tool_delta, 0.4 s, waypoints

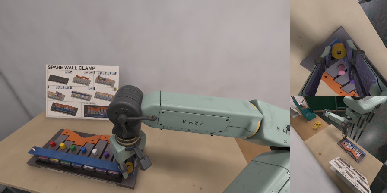R -54 400 211, -6 100 2, -79 -4 -61, 27. Base. Camera 481, 0 54 84, 100 0 0

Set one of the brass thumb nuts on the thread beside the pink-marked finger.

R500500501499501602473 B500500500
